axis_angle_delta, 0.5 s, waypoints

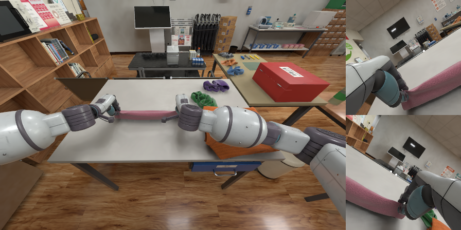R 720 -41 893, 43 0 -90, 90 0 43, 0, tips 22 45 154, 31 64 156, 6 64 154. L 719 324 893, 43 0 -90, -90 0 -43, 0, tips 19 -40 153, 28 -59 154, 6 -60 153. Base. Head 0 46. Camera 228 0 1356, 70 0 -72, 0 -100 0

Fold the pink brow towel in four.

right position: -3.2 0.0 -2.8; rotation: -0.89 -0.45 0.01 0.6; thumb: 0.3 2.9 -1.2; index: -0.2 -2.2 -0.9; middle: 0.0 -0.7 -0.3
left position: -3.3 0.0 -2.8; rotation: -0.01 -1.00 -0.09 0.6; thumb: 0.5 -3.0 -1.0; index: 0.1 1.7 -0.7; middle: 0.1 0.6 -0.3
base: 0.0 0.0 0.0
